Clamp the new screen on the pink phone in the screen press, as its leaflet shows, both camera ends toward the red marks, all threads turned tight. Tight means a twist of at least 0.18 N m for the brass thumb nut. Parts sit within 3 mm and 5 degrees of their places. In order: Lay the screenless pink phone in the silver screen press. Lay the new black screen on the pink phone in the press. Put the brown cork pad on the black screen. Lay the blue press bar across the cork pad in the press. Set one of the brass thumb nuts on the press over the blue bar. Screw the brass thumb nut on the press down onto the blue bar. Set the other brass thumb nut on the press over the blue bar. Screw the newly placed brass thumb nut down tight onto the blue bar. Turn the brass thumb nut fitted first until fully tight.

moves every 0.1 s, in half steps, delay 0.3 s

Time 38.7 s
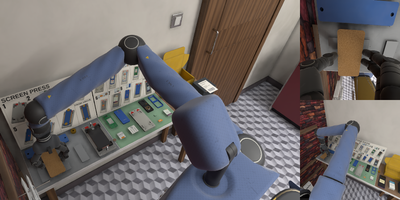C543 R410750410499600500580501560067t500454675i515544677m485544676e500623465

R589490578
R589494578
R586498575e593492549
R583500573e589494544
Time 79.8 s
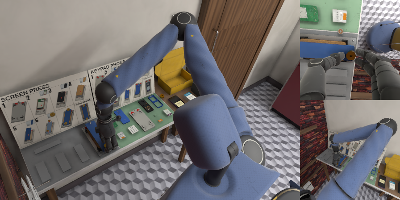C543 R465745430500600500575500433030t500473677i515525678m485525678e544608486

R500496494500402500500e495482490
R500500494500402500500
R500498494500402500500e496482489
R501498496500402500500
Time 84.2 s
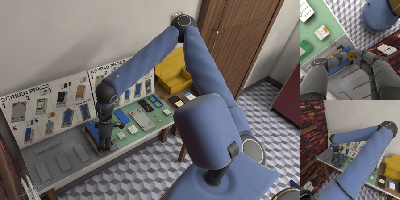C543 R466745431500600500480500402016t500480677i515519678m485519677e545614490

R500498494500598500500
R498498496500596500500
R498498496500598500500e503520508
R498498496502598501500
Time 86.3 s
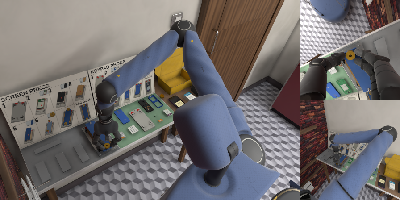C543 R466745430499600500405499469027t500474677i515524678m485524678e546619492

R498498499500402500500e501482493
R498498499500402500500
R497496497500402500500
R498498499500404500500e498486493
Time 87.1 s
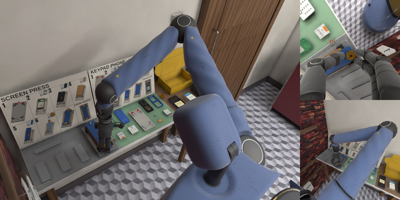C543 R466745431500600500518500402030t500472676i515525678m485525678e544611488

R498498496500402500500
R498496496500402500500e498482490
R498498496500402500500
R500498494500402500500e498482490
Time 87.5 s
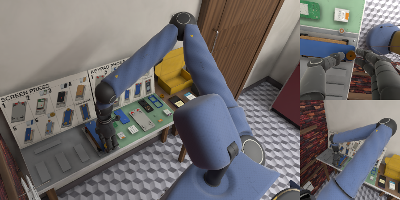C543 R465745430500600500579501438030t500472676i515525678m485525678e543608486

R501498496500402500500
R501496496500404500500e499484492
R501496496500402500500
R501498496500402500500e498482490
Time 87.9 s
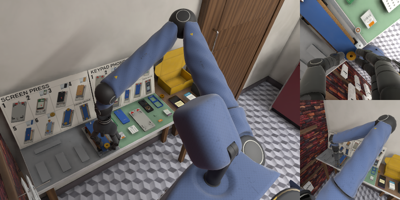C543 R465746430500600500600500505030t500472676i515525678m485525678e542603483

R501498496500402500500
R501498496500402500500e498482487
R501498496500402500500
R503496497500402500500e499482489
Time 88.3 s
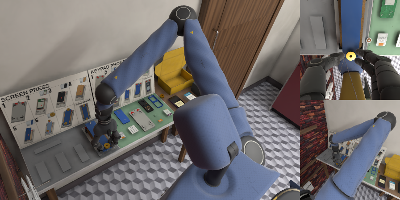C543 R466745430500600500572500570030t500472676i515525678m485525678e541599480

R503498497500404500500
R501498498500404500500t500503500i500497500m500497500e496484489
R500498497500402500500t500505500i500496500m500496500
R501496498500402500500i500496500m500496500e498480485
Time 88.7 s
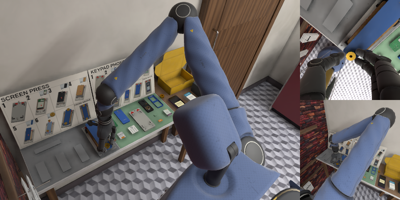C543 R466745429499600500507500600030t500472676i515525678m485525678e541595477

R501498498500428500500t500505500i500496500m500496500
R500496497500466500500t500505500i500496500m500499500
Rt500499500i500496500m500501500
Rt500499500i500499500
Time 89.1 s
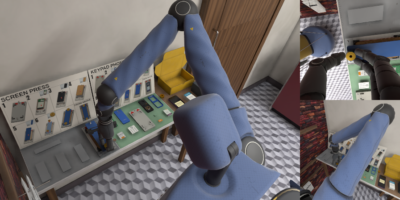C543 R466745429499600500442499581023t500477676i515522678m485522678e540590474

Rt500506498i500497499m500495499
R500498497500524500500t500513496i500494498m500491498
R500498497500564500500t500510497i500495498m500493498
R497498497500590500500t500510496i500494497m500492497e504522517
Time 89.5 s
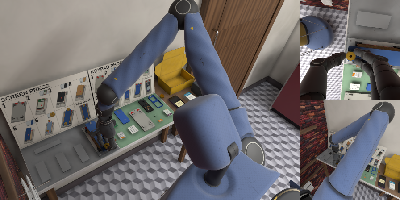C543 R466745429499600500436499576022t500476677i515520678m485523678e540590474

R496498499500596500500t500511496i500492497m500491497
R497498497500596500500t500512495i500492497m500490497
R498498499500598500500t500514494i500491497m500489496e505522515
R497498500501598498500
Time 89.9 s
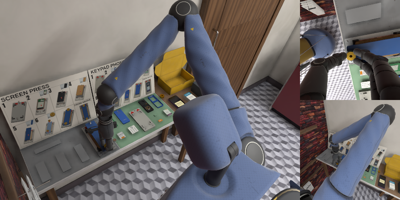C543 R466745429499600500478500598018t500479676i515519677m485521678e541594477

R497498500503598500500
R497498500502598501500
R500496500502598501500e510522516
R500498500500596500500
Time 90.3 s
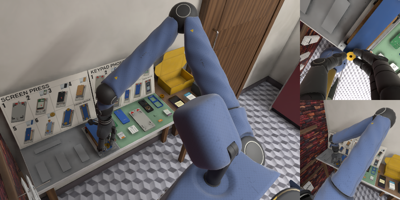C543 R466746429500600500547500588017t500480676i515518677m485520678e541598480

R500498500500596500500e507518514
R502496501500598500500
R502498501501598498500
R502498501501598498500e505524515
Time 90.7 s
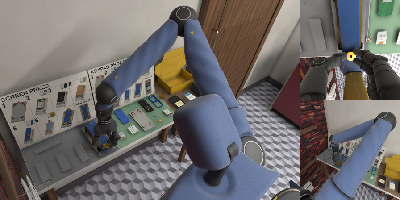C543 R465746430499600500593501536017t500480676i515518677m485520678e543603483

R501498498500598500500
R503498500500598500500e508520512
R503498500500598500500
R503498497501598498500
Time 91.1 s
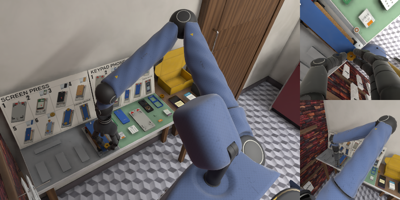C543 R466746430500600500594500465017t500480676i515518677m485520678e544607486

R503498497501598498500e504520511
R503496497500596500500
R503496497500598500500
R503498497500598500500e505520510
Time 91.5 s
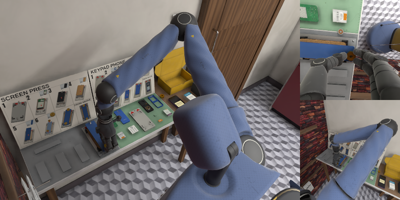C543 R466746431500600500547500412017t500480676i515518677m485520678e545611488

R501498496501598498500
R501496496501598498500
R501498496500598500500e505520510
R501498496500598500500
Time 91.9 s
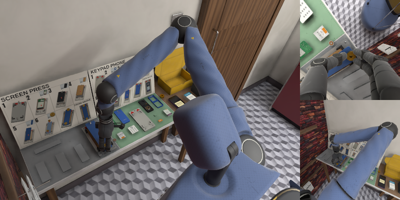C543 R467746431499600500478500402017t500480676i515518677m485521678e546615490

R500496494500598500500
R500498494500598500500e503520508
R498498496502598501500
R498496496502598501500
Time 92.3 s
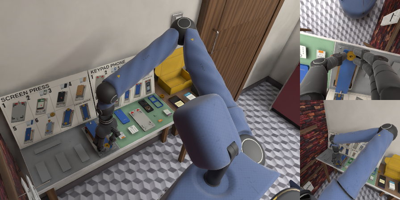C543 R467746430500600500419500441016t500480676i515518677m485520678e546619492

R498498496500598500500e503518508
R497498497500580500500
R497496497500542500500
hold
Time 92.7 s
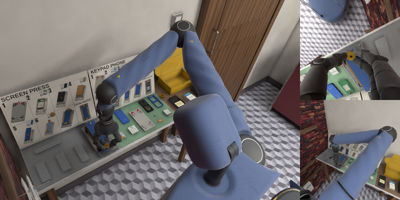C543 R467746429499600500400499509016t500480676i515518677m485520678e546622493

hold
Rt500510496i500493497m500492497
Rt500504499i500497499m500497499
Rt500499500i500501500m500501500
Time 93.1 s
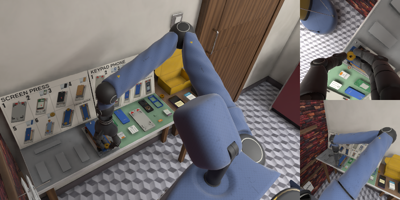C543 R467746429500600500407500536018t500479676i515518677m485520677e546623493

Rt500498500i500502500m500502500
Rt500497500i500504500m500504500
Rt500497500i500504500m500505500
Rt500495500i500507500m500506500
Rm500504500
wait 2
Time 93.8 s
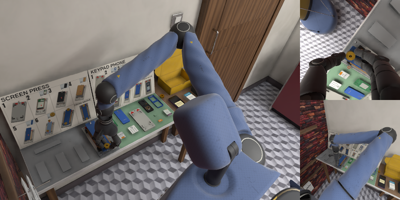C543 R466746429500600500406500535025t500475676i515522677m485524678e546623493

Rt500499500
R500482497
R503466500502500501500t500497500i500503500m500502500
R520462523513498509500
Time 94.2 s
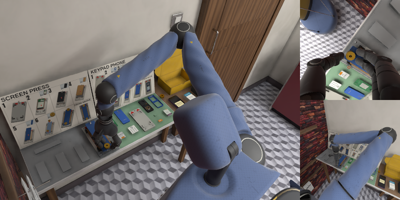C543 R467746429500600500406500535033t500472676i515527677m485527678e546623493

R540468548525494517500t500498500e561464506
R561476572534494525500e586470511
R571484589540494527500e602484520
R577490597539500529500e612502524
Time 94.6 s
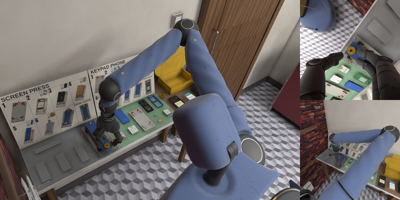C543 R470739435493599509406491533038t500469676i515529677m485529678e553617494

R576494598533506526500e616504519
R573498599521516524500e631510517
R572500597513522522500
R570502593503528518500
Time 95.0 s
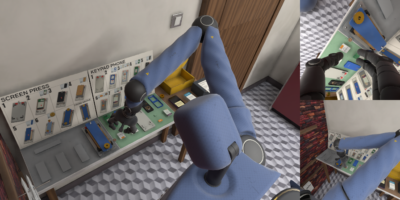C543 R485737456473591533411464527038t500469676i515530677m485529678e576615498

R567504588495532517500e654558507
R562506587491534516500e651558497
R564506588490532515500e655562487
R566508592489530512500e656564480
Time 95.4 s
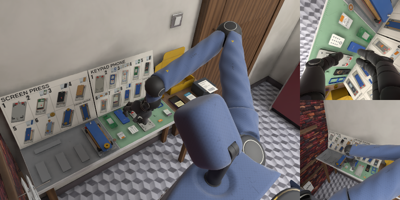C543 R500737477468585541424451542038t500469676i515530677m485529678e607623501

R569508598486528509500e643562471
R572512603482526503500e624556468
R569514603476522495500e589538471
R568518602469520486500e553524482
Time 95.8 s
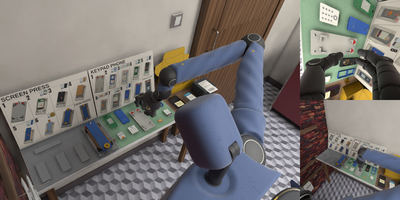C543 R514740498469587540440450562038t500469676i515530677m485529678e638635497

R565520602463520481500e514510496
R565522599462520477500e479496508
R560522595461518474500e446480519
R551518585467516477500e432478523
